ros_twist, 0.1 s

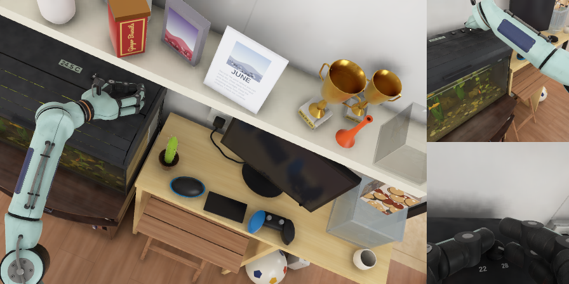R 917 -21 1142, 83 -41 -38, -33 -91 26, 6, tips 0 -15 175, 15 10 176, -15 18 178. L 390 316 1263, 67 -63 -39, -65 -75 8, 152, tips 0 92 177, 15 -91 178, -15 -91 178. Camera 334 -268 2243, 43 -2 -90, 35 -92 19

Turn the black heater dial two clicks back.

right_twist: {linear: {x: 0.000, y: 0.000, z: 0.000}, angular: {x: 0.00, y: 0.00, z: 0.00}}
right_gripper: {position: 0.023}
right_thumb: {thumb_x: 0.000, thumb_y: -0.051, thumb_z: 0.010}
right_index: {index_x: 0.000, index_y: 0.062, index_z: 0.001}
right_middle: {middle_x: 0.000, middle_y: 0.041, middle_z: 0.000}
left_twist: {linear: {x: 0.000, y: 0.000, z: 0.000}, angular: {x: 0.00, y: 0.00, z: 0.00}}
left_gripper: {position: 0.152}
left_thumb: {thumb_x: 0.000, thumb_y: 0.000, thumb_z: 0.000}
left_index: {index_x: 0.000, index_y: 0.000, index_z: 0.000}
left_middle: {middle_x: 0.000, middle_y: 0.000, middle_z: 0.000}
